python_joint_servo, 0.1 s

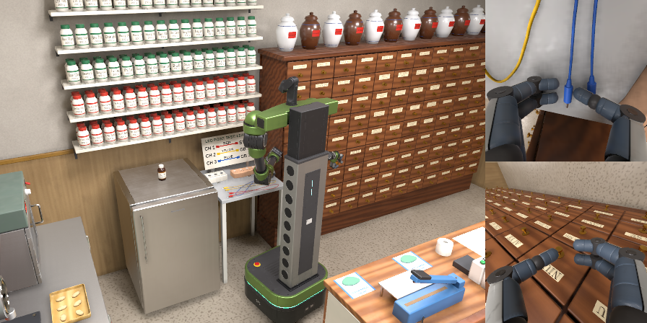R joints 69 -11 112 142 27 49, 222 -710 55, 17 -64 -75, 8 77 -64, 20, tips 0 -19 130, 12 18 131, -12 18 131. L joints -55 23 79 144 78 59, 461 -203 -1, 4 -1 -100, 100 7 4, 19, tips 0 19 129, 12 -18 130, -12 -18 130. Torso joints 500. Base. Camera -1659 1605 1385, 73 -54 -41, -60 -80 0
right.servo_j([1.209, -0.185, 1.959, 2.473, 0.466, 0.849])
right.gripper.move(0.020)
right.move_thumb(0.000, -0.019, 0.130)
right.move_index(0.012, 0.018, 0.131)
right.move_middle(-0.012, 0.018, 0.131)
left.servo_j([-0.957, 0.395, 1.372, 2.517, 1.367, 1.037])
left.gripper.move(0.019)
left.move_thumb(0.000, 0.019, 0.129)
left.move_index(0.012, -0.018, 0.130)
left.move_middle(-0.012, -0.018, 0.130)
torso.move(0.500)
base.move(0.000, 0.000, 0.000)

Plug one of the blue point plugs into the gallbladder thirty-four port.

right.servo_j([1.207, -0.184, 1.958, 2.472, 0.468, 0.849])
right.move_thumb(0.000, -0.020, 0.130)
left.servo_j([-0.956, 0.394, 1.362, 2.518, 1.361, 1.042])
left.move_thumb(0.000, 0.017, 0.130)
left.move_index(0.012, -0.016, 0.131)
left.move_middle(-0.012, -0.016, 0.131)
